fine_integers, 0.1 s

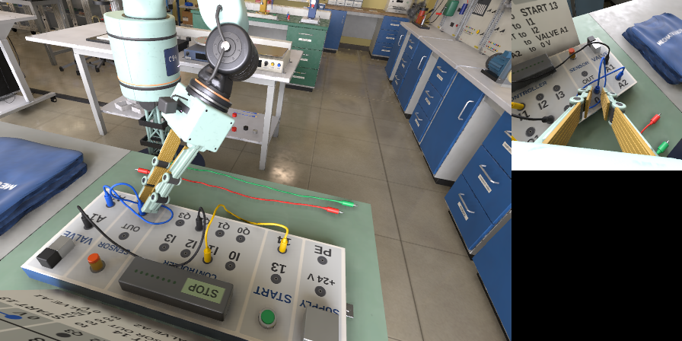R 516 -814 871, -39 -43 -82, -76 65 1, 24. Camera 807 -1166 1279, -15 78 -61, 97 25 8
51605,-81401,87116,10732,-23197,3230,2376

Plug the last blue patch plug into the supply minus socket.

52576,-80216,90316,11292,-23020,2903,2373
